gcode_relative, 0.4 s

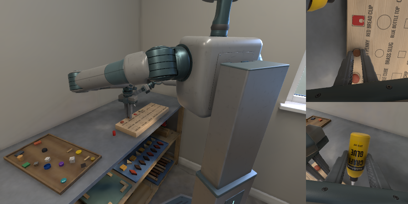R 675 165 161, 21 84 -49, 88 -38 -27, 42. L 560 218 55, 0 0 -100, -73 -68 0, 18. Base. Camera -415 515 614, 82 -41 -40, -44 -90 2

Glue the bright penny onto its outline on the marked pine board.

T1 G91 G1 X0.0 Y0.0 Z0.0 A0.0 B0.0 C0.0 S38.2
T2 G91 G1 X-0.2 Y-0.9 Z-2.8 A0.0 B0.0 C0.0 S15.1
